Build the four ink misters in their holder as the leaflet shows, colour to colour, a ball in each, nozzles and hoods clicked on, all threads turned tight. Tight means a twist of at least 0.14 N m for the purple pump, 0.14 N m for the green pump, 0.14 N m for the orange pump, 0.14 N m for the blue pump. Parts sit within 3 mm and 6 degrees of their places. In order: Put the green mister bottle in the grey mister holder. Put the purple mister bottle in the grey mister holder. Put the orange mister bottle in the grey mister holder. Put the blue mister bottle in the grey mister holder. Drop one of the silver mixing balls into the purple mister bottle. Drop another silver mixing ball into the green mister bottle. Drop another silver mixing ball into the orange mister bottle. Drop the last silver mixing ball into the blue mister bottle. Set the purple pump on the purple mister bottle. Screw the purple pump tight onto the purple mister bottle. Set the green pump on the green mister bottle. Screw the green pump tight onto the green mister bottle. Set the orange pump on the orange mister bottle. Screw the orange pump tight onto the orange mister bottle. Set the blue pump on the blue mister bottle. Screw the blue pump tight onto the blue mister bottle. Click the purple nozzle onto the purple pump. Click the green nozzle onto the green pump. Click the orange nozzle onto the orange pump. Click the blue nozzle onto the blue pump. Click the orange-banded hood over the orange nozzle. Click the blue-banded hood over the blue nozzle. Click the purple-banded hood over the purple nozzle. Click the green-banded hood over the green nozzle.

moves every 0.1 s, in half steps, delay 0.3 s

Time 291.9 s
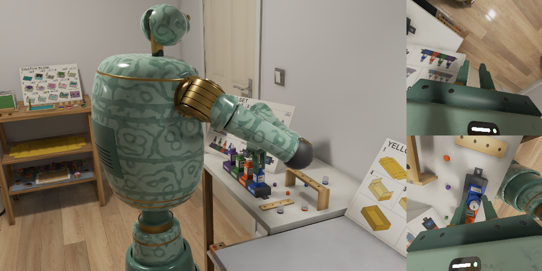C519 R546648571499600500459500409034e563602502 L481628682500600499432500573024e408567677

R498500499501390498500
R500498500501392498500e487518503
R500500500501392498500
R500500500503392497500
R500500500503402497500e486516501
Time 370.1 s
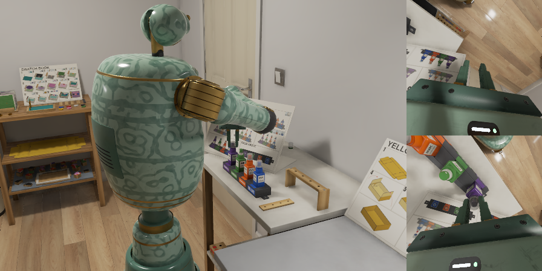C519 R527643624500600500401500515033e547592555 L481628682500600499432500573024e408567677

R500498497 L496500499
R500490497 L483508502500496500500
R498480499e502496501 L465520505500494500500
R498468499 L443530510500490500500
R500456497 L426538511500488500500
R506432489500504500500 L419542513502486501500
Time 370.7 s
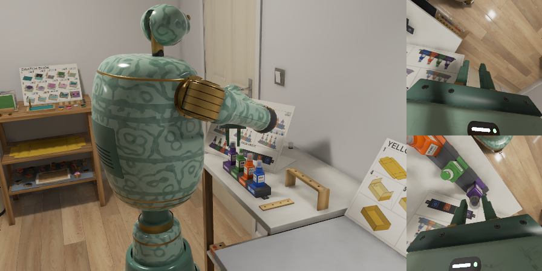C519 R527641624501600500401501515033e547591555 L477630683500600499430500571024e405567676

R513414475500510500500 L417544512502484501500
R531418453500512500500 L424540513501486498500
R545432433500512500500 L434534510501488498500
R552450418499512502500e562466429 L451524506500492500500
R556466411499512502500e557480415 L469514503502494501500
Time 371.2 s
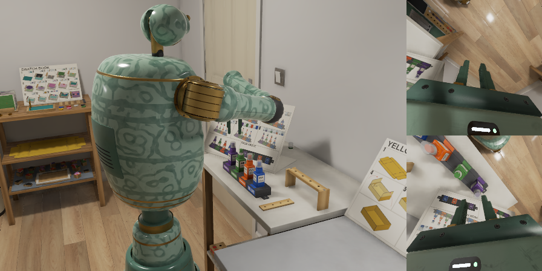C519 R530624619501600501402501521033e555579552 L457641687500600500421500562024e390564670

R560476409499512502500e551482410 L485506503
R561480408497512500500e545484405
R555480415497510500500
R547478425499510502500
R533480447
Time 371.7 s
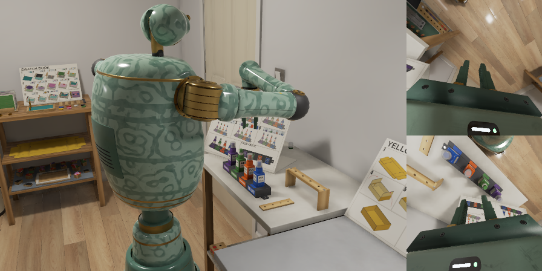C519 R545614596500600501405500531033e570573529 L449645688500600500418500558024e385563668

R520486467497504500500
R508492484
R502498494
hold
hold
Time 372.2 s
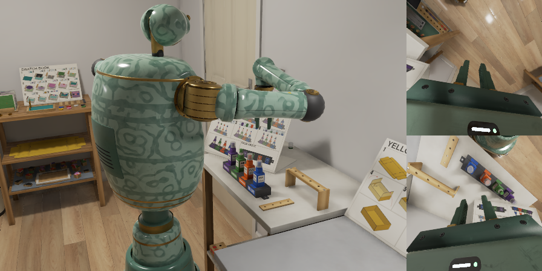C519 R552610583500600500407500536033e574569516 L449645688500600500418500558024e385563668

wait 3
B499503497
B498506493
B498509490
B497512487
B496515484
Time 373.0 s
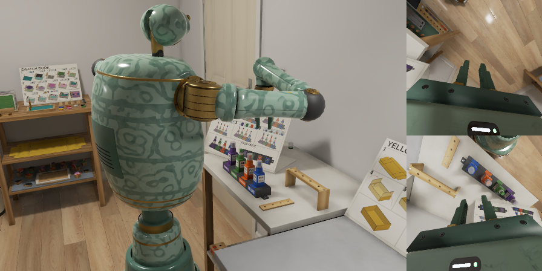C519 R552610583500600500407500537033e572569516 L450645689500600501419500559024e386563669

B496518481
B495521477
B494523474
B493526471
B493529469
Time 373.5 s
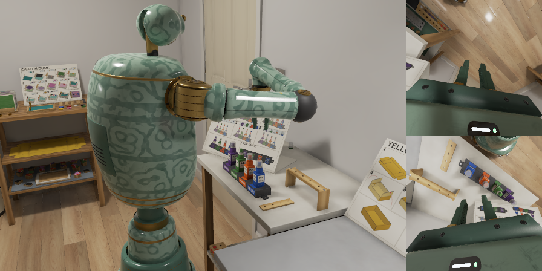C519 R547610582500600500410500543033e564569514 L453645694500600500423500564024e387563679

B493532465
B492533463
B491536460
B491538458
B491541456
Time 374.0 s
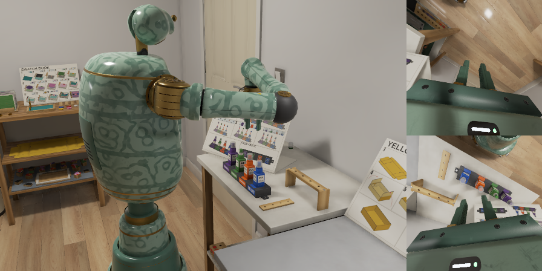C519 R539610581500600500416500554033e547569511 L459645704500600500431500573024e392563697

B490543454
B490544452
B490545451
B490546449
B490547448
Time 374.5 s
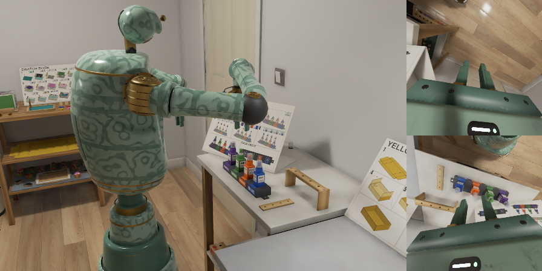C519 R529610582500600500425500566033e524569511 L468645715500600500443500582024e402563720

B489548447
B489550446
B489550446
B489550445
B489550445
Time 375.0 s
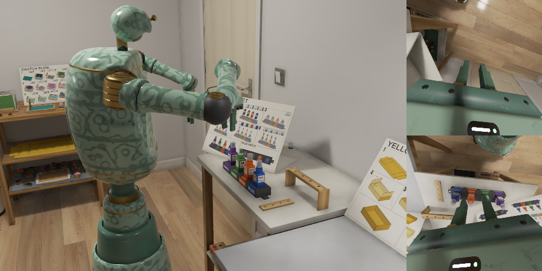C519 R516610584500600500439500579033e497569516 L482645726500600500460500592024e418563745

B489550445
B489550445
B489550445
B489549447
B489549447
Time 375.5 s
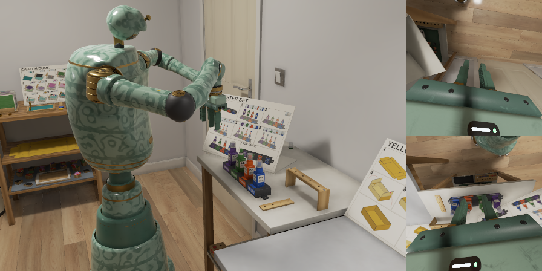C519 R502610590500600500458500591033e471569527 L500645736500600500481500598024e441563767

B489547449
B490546449
B490544451
B490543453
B490542455
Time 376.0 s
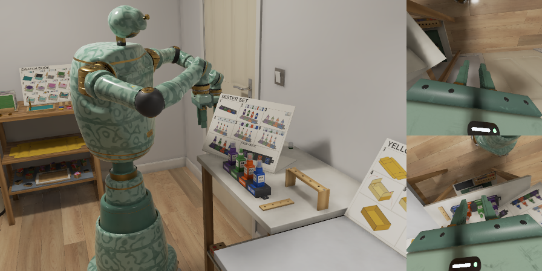C519 R491610598500600500476500597033e448569541 L518645742500600500501500600024e465563783

B491540457
B492537460
B492534462
B492532464
B493531466
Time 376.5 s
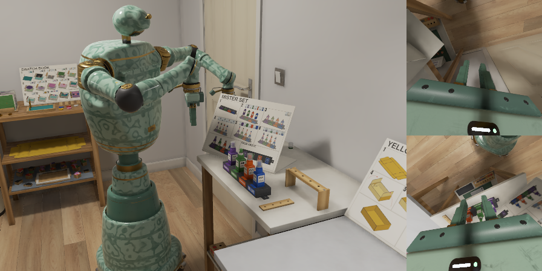C519 R484610605500600500491500600033e432569557 L532645744500600500516500599024e488563793

B493528470
B494524473
B495522476
B495519479
B496516482
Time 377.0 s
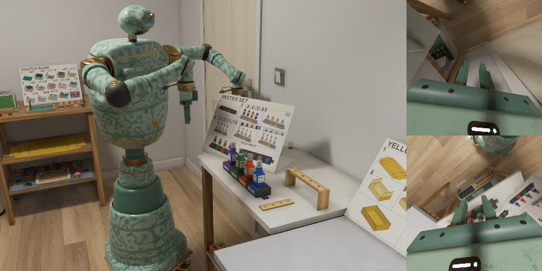C519 R479610612500600500504500600033e422569570 L544645743500600500528500596024e506563797

B497513485
B497511489
B498507492
B499504495
hold
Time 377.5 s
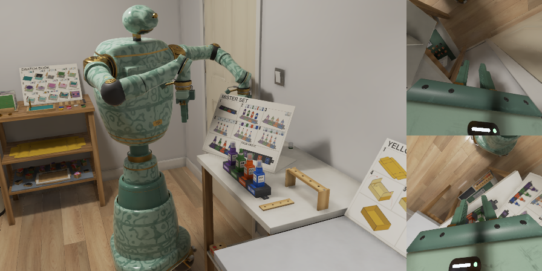C519 R476610616500600500511500599033e417569578 L551645742500600500535500594024e515563799

hold
hold
R498496501e499478498 L500496500
R498482501e492424496 L500482500e498484501
R498466501e487382499 L498466501e498470501
